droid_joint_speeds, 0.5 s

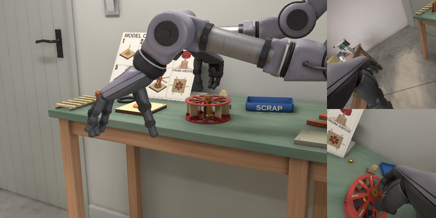R joints 35 -6 54 -32 -112 125, 521 -306 932, 0 4 -100, -60 -80 -3, 31, tips 15 24 125, 23 70 125, 5 70 125, -11 40 66, -27 38 60. L joints 19 -5 87 -5 -68 0, 589 235 947, 0 0 -100, -100 0 0, 96, tips 15 12 123, 26 -105 124, 5 -106 125, -16 -106 122, -40 -102 103. Torso joints 741. Base. Camera 297 950 1190, 27 -93 -25, -96 -28 -3

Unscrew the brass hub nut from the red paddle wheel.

[0.04, 0.01, -0.10, 0.02, -0.02, 0.16, 0.67, 0.000, 0.000, 0.000, 0.000, 0.000, 0.000, 0.000, 0.000, 0.000, 0.000, 0.000, 0.000, 0.000, 0.000, 0.000, 0.00, 0.00, 0.00, 0.00, 0.00, 0.00, 0.00, 0.000, 0.000, 0.000, 0.000, 0.000, 0.000, 0.000, 0.000, 0.000, 0.000, 0.000, 0.000, 0.000, 0.000, 0.000, 0.000, 0.000, 0.000, 0.000]
